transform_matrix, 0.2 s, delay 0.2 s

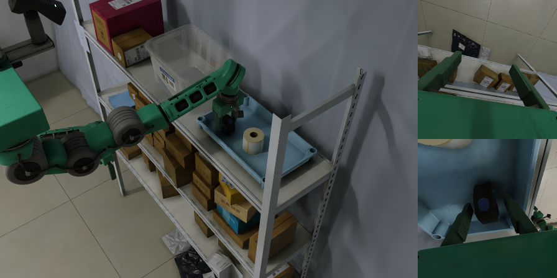R 669 -329 1425, -1 8 -100, -100 -7 1, 64. L 319 82 1028, 0 0 -100, 0 100 0, 104. Base. Camera -66 -1250 2576, 40 56 -72, 81 -59 -1
right matrix: 0.070 -0.997 -0.013 0.669 -0.994 -0.071 0.078 -0.329 -0.079 0.007 -0.997 1.425; gripper: 0.064
left matrix: -1.000 0.000 0.000 0.319 0.000 1.000 -0.001 0.082 0.000 -0.001 -1.000 1.028; gripper: 0.104
base: 0.000 0.000 0.000

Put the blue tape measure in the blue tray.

right matrix: 0.071 -0.997 0.005 0.669 -0.994 -0.071 0.080 -0.330 -0.079 -0.011 -0.997 1.439
